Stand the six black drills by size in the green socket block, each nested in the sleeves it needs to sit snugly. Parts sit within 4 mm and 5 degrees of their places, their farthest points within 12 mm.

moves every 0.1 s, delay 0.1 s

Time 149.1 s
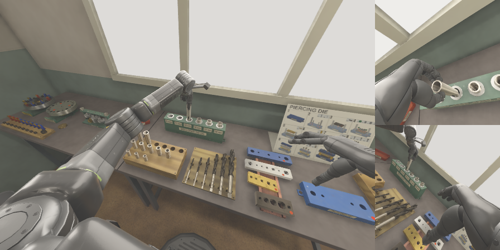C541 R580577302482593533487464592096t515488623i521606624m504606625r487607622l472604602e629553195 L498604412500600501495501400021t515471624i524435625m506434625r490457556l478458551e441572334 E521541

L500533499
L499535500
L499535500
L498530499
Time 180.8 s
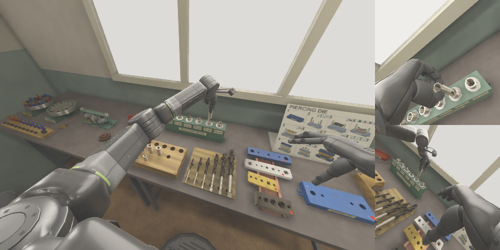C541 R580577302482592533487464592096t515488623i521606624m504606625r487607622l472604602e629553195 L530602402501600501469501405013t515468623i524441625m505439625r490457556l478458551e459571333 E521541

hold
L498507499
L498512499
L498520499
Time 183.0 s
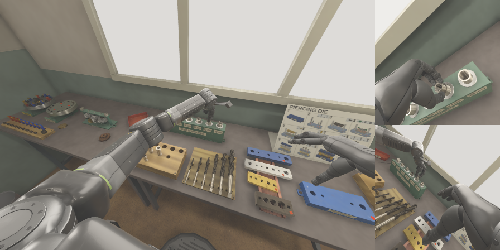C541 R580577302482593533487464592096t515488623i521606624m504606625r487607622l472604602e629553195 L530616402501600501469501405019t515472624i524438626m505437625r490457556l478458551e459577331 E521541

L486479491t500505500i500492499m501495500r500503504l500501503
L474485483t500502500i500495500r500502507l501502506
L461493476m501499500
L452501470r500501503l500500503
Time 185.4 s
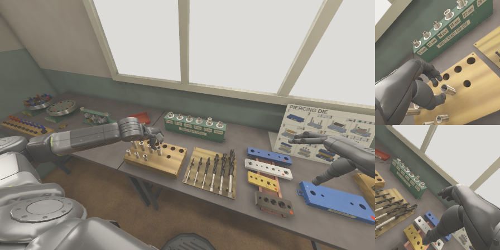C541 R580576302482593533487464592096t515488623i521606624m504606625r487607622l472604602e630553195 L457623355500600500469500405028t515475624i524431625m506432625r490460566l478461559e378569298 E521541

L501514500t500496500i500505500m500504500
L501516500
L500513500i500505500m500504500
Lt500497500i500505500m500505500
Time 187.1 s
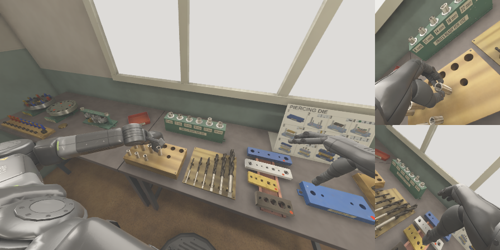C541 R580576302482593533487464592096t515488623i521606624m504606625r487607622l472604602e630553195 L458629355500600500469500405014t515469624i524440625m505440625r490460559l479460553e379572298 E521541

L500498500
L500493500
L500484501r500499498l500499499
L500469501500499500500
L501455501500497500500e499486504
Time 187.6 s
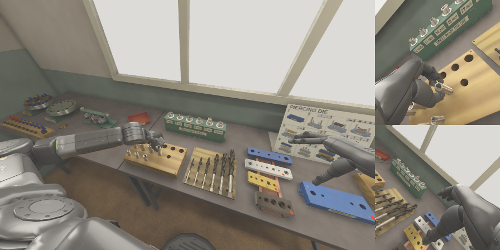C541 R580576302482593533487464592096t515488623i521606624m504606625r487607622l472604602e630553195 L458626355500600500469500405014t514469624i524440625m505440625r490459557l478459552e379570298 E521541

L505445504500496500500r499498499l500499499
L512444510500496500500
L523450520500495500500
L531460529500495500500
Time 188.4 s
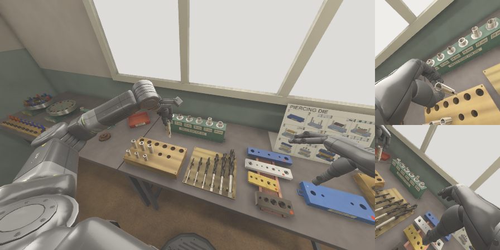C541 R580576302482593533487464592096t515488623i521606624m504606625r487607622l472604602e629553195 L476594372500600500482500402014t514469624i524440625m505440625r490457556l478458551e405574322 E521541

L544493540501495500500e555495527
L544496541501495500500e557494523
L543498541501495500500e556493518
L543499540502495500500e555490514
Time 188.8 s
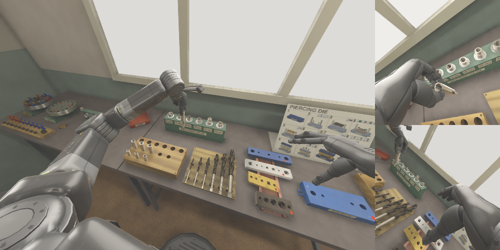C541 R580577302482593533487464592096t515488623i521606624m504606625r487607622l472604602e629553195 L494592388500600500489500401014t514469624i524440625m505440625r490457556l478458551e428572332 E521541

L539500536502496500500
L533500531
L525501525
L518502519501499499500
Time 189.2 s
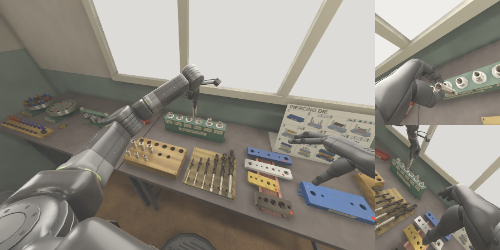C541 R580577302482593533487464592096t515488623i521606624m504606625r487607622l472604602e629553195 L509592402499600500493500400014t514469624i524440625m505440625r490457556l478458551e446567335 E521541

L513504514
L509505511
hold
L500500502501500500500
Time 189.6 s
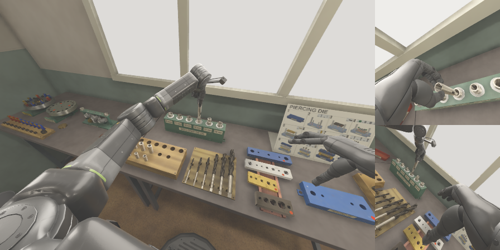C541 R580577302482593533487464592096t515488623i521606624m504606625r487607622l472604602e629553195 L515594407500600500494500400014t514469624i524440625m505440625r490457556l478458551e453566335 E521541

hold
hold
hold
hold
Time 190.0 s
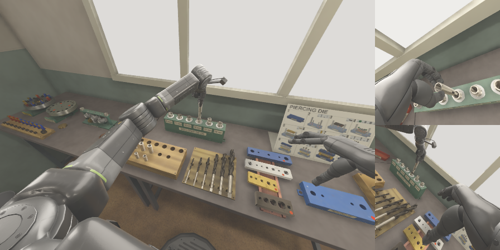C541 R580577302482593533487464592096t515488623i521606624m504606625r487607622l472604602e629553195 L515594408500600501494501400014t514469624i524440625m505440625r490457556l478458551e453566335 E521541

L498499499
hold
L497498499
hold
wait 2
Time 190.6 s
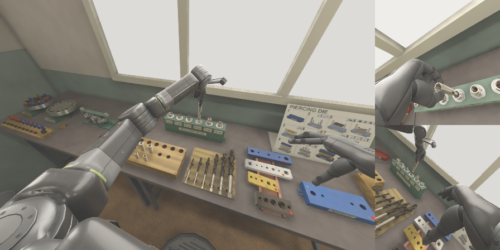C541 R580577302482593533487464592096t515488623i521606624m504606625r487607622l472604602e629553195 L515594407500600501494501400014t514469624i524440625m505440625r490457556l478458551e453566335 E521541

L498502499t503477492i497513495m500511495
L498505498i497514495
L498507498t504476491
L498507499
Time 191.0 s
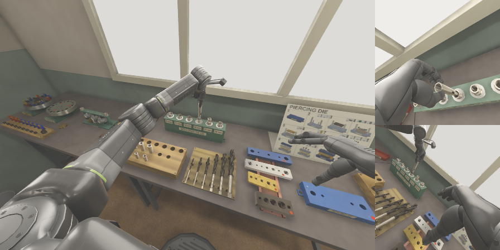C541 R580577302482593533487464592096t515488623i521606624m504606625r487607622l472604602e629553195 L515595407500600501494501400014t514469624i523440625m506440625r490457556l478458551e452568334 E521541

hold
L499501499
hold
hold
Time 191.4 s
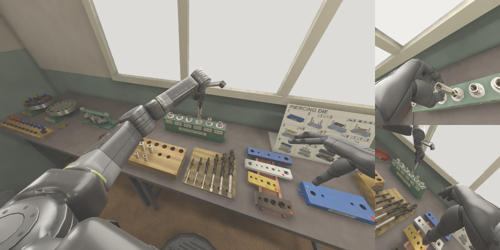C541 R580577302482593533487464592096t515488623i521606624m504606625r487607622l472604602e629553195 L515597407500600501494501400014t515469624i523440626m506440625r490457556l478458551e452568334 E521541

hold
L498503499t503475490i498515494
L498509500t503474490m500512495
L498518500
L498523500i497515494
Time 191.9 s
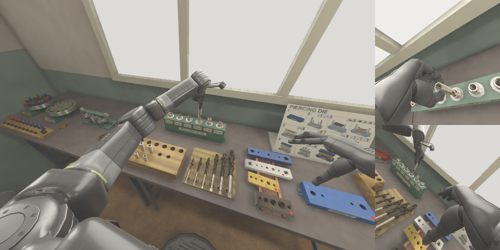C541 R580577302482592533487464592096t515488623i521606624m504606625r487607622l472604602e629553195 L515599407500600501494501400013t514468624i524440625m506440625r490457556l478458551e452570334 E521541

L499527499
L499527499
L499527499
L498526499
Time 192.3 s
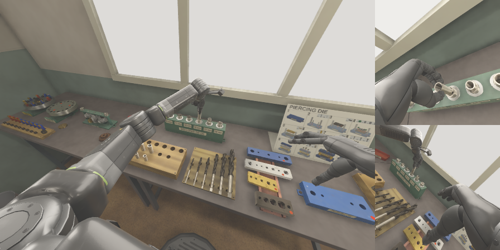C541 R580577302482592533487464592096t515488623i521606624m504606625r487607622l472604602e629553195 L515609407500600501494501400013t514468624i525440625m506440625r490457556l478458551e452575333 E521541

L498524499e499508498
L498520499
L498515499
L498512499
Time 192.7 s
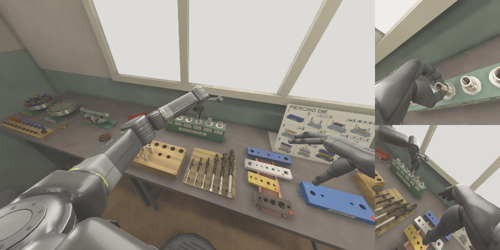C541 R580577302482592533487464592096t515488623i521606624m504606625r487607622l472604602e629553195 L515617407500600501494501400013t514469624i525440625m506440625r490457556l478458551e452578332 E521541

L499508499
hold
hold
hold
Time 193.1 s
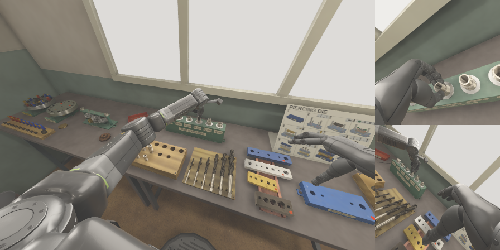C541 R580577302482592533487464592096t515488623i521606624m504606625r487607622l472604602e629553195 L515619408500600502494502400013t514469624i524441625m506440625r490457556l478458551e452578332 E521541

L498502500t503486496i498507498m500506498
L498500499t501500500i500500501m500501500
L498499499t500501500i500499500m500499500
L499499499t500501500i500499500m500498500
L499493499t500501500i500498499m500498500
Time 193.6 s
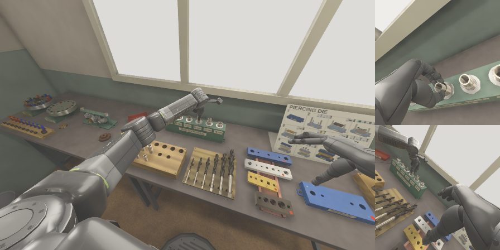C541 R580577302482593533487464592096t515488623i521606624m504606625r487607622l472604602e629553195 L515618407500600501494501400017t514471624i525439626m506438625r490457556l478458551e452578332 E521541

L498486499t500502500i500497500m500497500
L494480496t500506500i500493500m500494500r500501504l501502502
L487479491t501505500i499494500l500501502
L475485483500501500500t501502500m500497500r500502507l500501504
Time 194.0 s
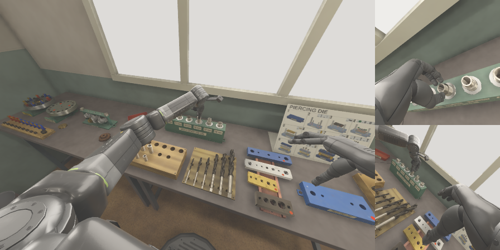C541 R580577302482592533487464592096t515488623i521606624m504606625r487607622l472604602e629553195 L513613406500600501494501400026t514474624i525434626m506433625r490458558l478459552e448577333 E521541

L463492476l500501503
L455501470499502500500r500499504l501502504e444509492
L452504467r500500502l501502503
L451508466499502500500r500500502l501501504
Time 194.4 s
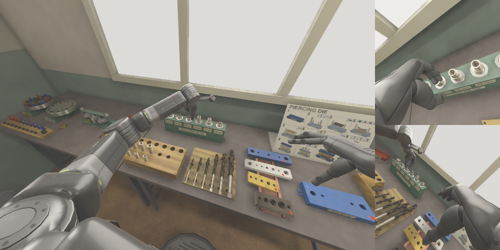C541 R580577302481592533487464592096t515488623i521606624m504606625r487607622l472604602e629553195 L499611397500600501492501400029t515475624i524431625m506432625r490459564l478461556e428580330 E521541

L451510465499502500500l500500502
L451511465499502500500l500500502
L451511465499502500500r500501501
L451511466499502500500
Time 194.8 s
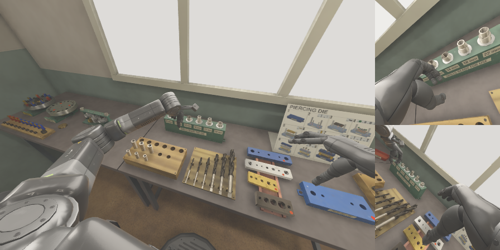C541 R580577302482592533487464592096t515488623i521606624m504606625r487607622l472604602e629553195 L480615383500600501490501401028t515475624i524431625m506432625r490459565l478461559e406582320 E521541

L451511466499502500500
L452510467499502500500e449478464
L452510467499502500500
L456510469
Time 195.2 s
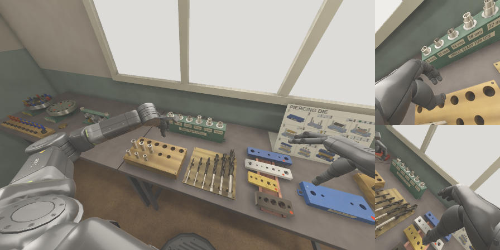C541 R580577302482592533487464592096t515488623i521606624m504606625r487607622l472604602e630553195 L461619370500600501487501401028t515475624i524431625m506432625r490460566l478461560e385574306 E521541

L461509472499501500500
L471506480
L481504487
L492502494
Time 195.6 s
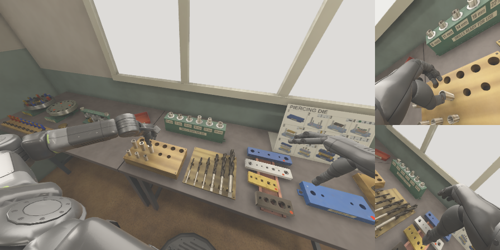C541 R580576302482592533487464592096t515488623i521606624m504606625r487607622l472604602e630553195 L447623360500600500486500401028t515475624i524431625m506432625r490460566l478461560e375563295 E521541

hold
hold
hold
hold
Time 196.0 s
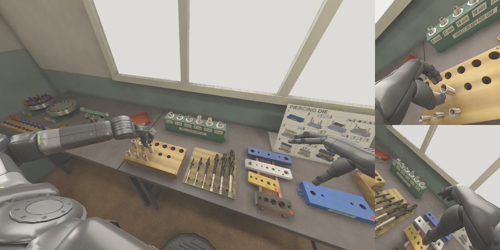C541 R580576302482593533487464592096t515488623i521606624m504606625r487607622l472604602e630553195 L445623359500600500486500401028t515475624i524431625m506432625r490460566l478461560e375562294 E521541

L501500501
hold
hold
hold
L501506500
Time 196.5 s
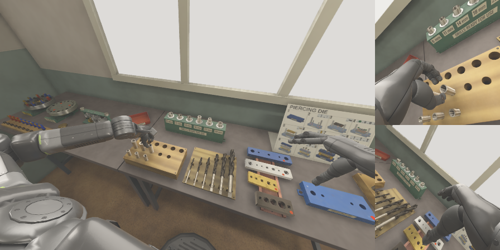C541 R580576302482593533487464592096t515488623i521606624m504606625r487607622l472604602e630553195 L446623359500600500486500401028t515475624i524431625m506432625r490460566l478461560e375563294 E521541

L501512500t500498500i500503500m500503500
L500516500t500496500i500505500m500505500
L500515500i500505500m500505500
L500509500t500496500i500505500m500505500
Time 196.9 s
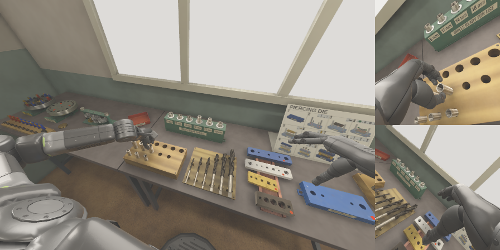C541 R580576302482593533487464592096t515488623i521606624m504606625r487607622l472604602e630553195 L446629359500600500486500401021t515472624i524436625m506436626r490460566l478461560e375565295 E521541

Lt500497500i500505500m500505500
Lt500497500i500505500m500506500
Lt501500500i500501500m500501499
Lt501491498i499503499m500504498r500500499l501499499
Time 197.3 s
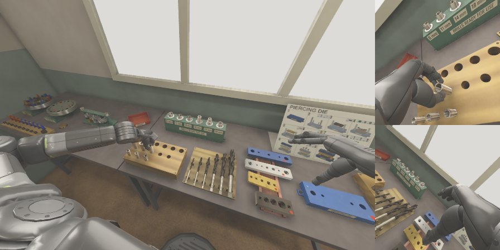C541 R580576302482593533487464592096t515488623i521606624m504606625r487607622l472604602e630553195 L446629359500600500486500401017t515472625i524439626m506439626r490460566l478461560e375565295 E521541

L500500500t502483495i499507497m500507496r500500497l501500497
Lt502478492i498510496m500510495
L500496500t501480493r500500497l501500497
L500490500t501480493i498511496m499511495r500500497l501499497
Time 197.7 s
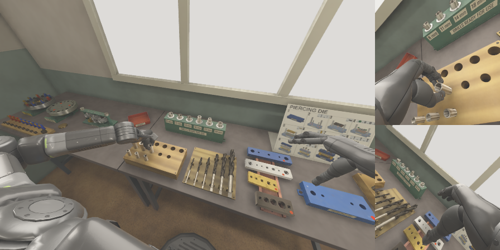C541 R580576302482593533487464592096t515488623i521606624m504606625r487607622l472604602e630553195 L446629359500600500486500401014t516469624i524439625m507439625r490460563l479461557e375565295 E521541

L501477500501499500500
L501462500501497500500m499511496r500500497l500500498
L503450503500496500500r500499497l500500498
L507444507500495500500
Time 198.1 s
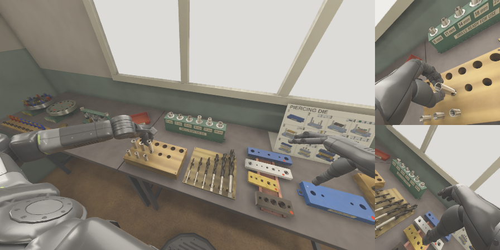C541 R580576302482593533487464592096t515488623i521606624m504606625r487607622l472604602e630553195 L446616360500600501489501401014t515469624i524440625m506440625r490460560l479460554e375562295 E521541

L515448514500494500500
L524455524500493500500r500499498l500499498e530520538
L533465533499493500500
L538474538500493501500
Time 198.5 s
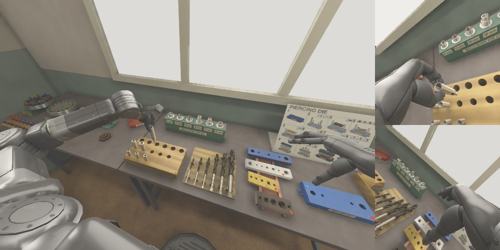C541 R580576302482593533487464592096t515488623i521606624m504606625r487607622l472604602e630553195 L454598368501600500499500400014t515469624i524440625m506440626r490459557l478460552e385568308 E521541

L541481540500493501500r500499499l500499499
L541486540501492500500
L542491540501492500500
L542494541501493500500
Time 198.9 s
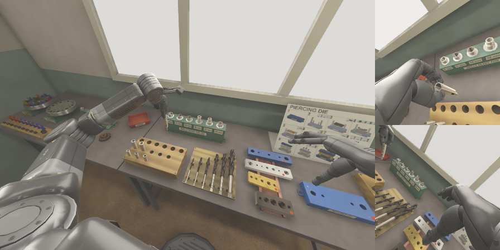C541 R580577302482593533487464592096t515488623i521606624m504606625r487607622l472604602e629553195 L470592384500600500509500400014t515469624i524440625m506440626r490458556l478459551e408573324 E521541

L542496542501493500500
L542498542501493500500e556490521
L540500540501494500500
L535500536502496500500
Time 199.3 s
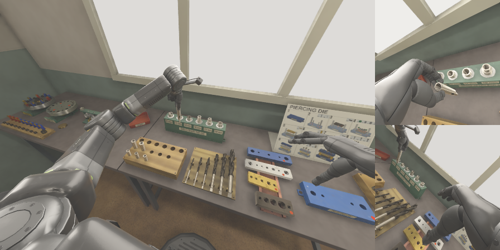C541 R580577302482593533487464592096t515488623i521606624m504606625r487607622l472604602e629553195 L487592400500600499518500402014t515469624i524440625m506440626r490458556l478459551e431570333 E521541

L529501530502497500500
L522501524
L515502517
L509504513
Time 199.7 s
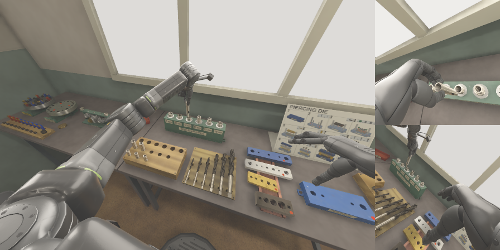C541 R580577302482593533487464592096t515488623i521606624m504606625r487607622l472604602e629553195 L498592410499600500520500402014t515469624i524440625m506440626r490458556l478459551e446566335 E521541

L505504508
hold
hold
hold
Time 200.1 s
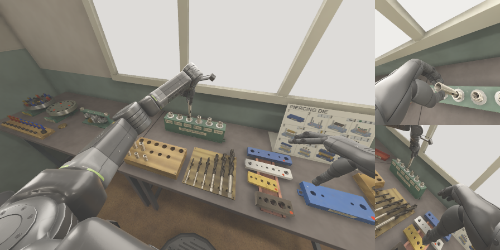C541 R580577302482593533487464592096t515488623i521606624m504606625r487607622l472604602e629553195 L499594413499600501520501402014t515469624i524440625m506440626r490458556l478459551e448566335 E521541

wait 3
L498499499
hold
L498498499
hold
hold
L497501498t502477492i498512496m499512494r499499499
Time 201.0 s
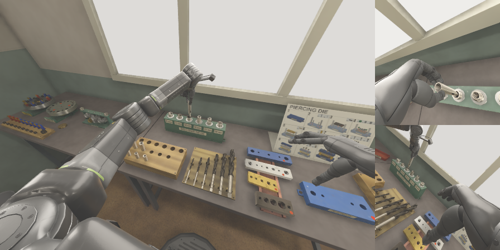C541 R580577302482593533487464592096t515488623i521606624m504606625r487607622l472604602e629553195 L499594413500600501520501402014t515469624i524440625m506440626r490458556l478459551e448566335 E521541

L495504498t502476491
L495507498m500513494
L497507499
L499505499
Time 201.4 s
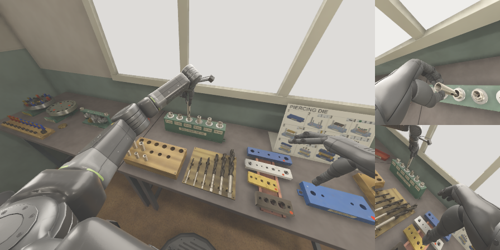C541 R580577302482593533487464592096t515488623i521606624m504606625r487607622l472604602e629553195 L498596412500600501520501402014t515469624i525440625m506440625r490457556l478459551e447568335 E521541

hold
hold
hold
L499503499t502474490i497513495
